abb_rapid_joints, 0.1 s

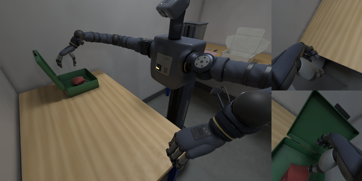R joints 91 77 -76 92 -100 61 -165, 588 -465 190, 14 0 -99, 99 3 14, 73, tips 15 4 125, 21 91 126, 4 93 125, -13 91 121, -27 87 110. L joints 43 101 -36 111 114 -60 -23, 429 421 162, 0 0 -100, -83 56 0, 36, tips 15 -21 124, 21 -72 125, 4 -72 125, -12 -73 122, -27 -75 109. Torso joints 581. Base. Camera 662 525 540, -45 -70 -56, -83 56 -2
T_ROB_R: MoveAbsJ [91.4,77.0,-76.4,92.1,-100.3,61.1,-164.8], vmax, fine, tool0;
T_ROB_R: g_MoveTo 72.7;
T_ROB_R: Set_thumb [15.3,4.3,124.9];
T_ROB_R: Set_index [21.3,91.1,125.6];
T_ROB_R: Set_middle [4.3,92.9,125.4];
T_ROB_R: Set_ring [-12.6,91.2,121.3];
T_ROB_R: Set_little [-27.0,87.4,109.6];
T_ROB_L: MoveAbsJ [43.1,100.9,-35.7,111.1,113.8,-59.7,-22.7], vmax, fine, tool0;
T_ROB_L: g_MoveTo 36.1;
T_ROB_L: Set_thumb [15.1,-21.3,124.3];
T_ROB_L: Set_index [20.9,-72.4,125.3];
T_ROB_L: Set_middle [3.7,-72.4,125.3];
T_ROB_L: Set_ring [-12.3,-72.8,122.1];
T_ROB_L: Set_little [-27.2,-74.9,109.5];
Set_torso [580.6];
Set_base [0.0,0.0,0.0];

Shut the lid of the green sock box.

T_ROB_R: MoveAbsJ [93.1,74.0,-73.7,88.9,-102.7,58.5,-164.2], vmax, fine, tool0;
T_ROB_R: g_MoveTo 53.3;
T_ROB_R: Set_thumb [15.3,14.3,124.9];
T_ROB_R: Set_index [21.3,80.1,125.6];
T_ROB_R: Set_middle [4.3,80.9,125.4];
T_ROB_R: Set_ring [-12.6,78.2,121.3];
T_ROB_R: Set_little [-27.0,81.4,109.6];
T_ROB_L: g_MoveTo 36.2;
T_ROB_L: Set_thumb [14.5,-20.6,124.4];
T_ROB_L: Set_index [20.9,-72.2,125.3];
T_ROB_L: Set_middle [3.7,-72.6,125.4];
T_ROB_L: Set_ring [-12.3,-72.9,122.0];
T_ROB_L: Set_little [-27.1,-75.1,109.4];
